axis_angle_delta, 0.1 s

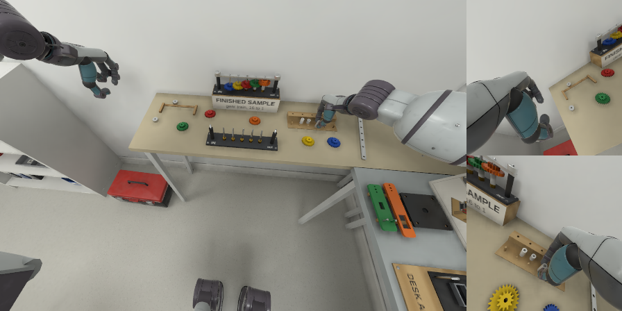R 771 -272 35, 4 4 -100, 100 6 4, 1, tips 22 42 153, 24 72 155, 9 54 91. L 639 490 206, 1 1 -100, -100 -5 -1, 18, tips 24 -31 133, 26 -85 136, 9 -54 93. Base. Camera 205 11 576, 53 8 -84, 15 -99 0

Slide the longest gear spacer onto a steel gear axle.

right position: 0.0 0.1 0.6; gripper: 0.0; thumb: 0.1 0.6 -0.2; index: 0.1 -0.7 -0.2; middle: 0.0 0.0 -0.4
left position: 0.0 0.0 0.0; gripper: 1.8; thumb: 0.0 -0.1 -0.1; index: 0.0 0.0 0.0; middle: -0.1 0.0 0.0
base: 0.0 0.0 0.0
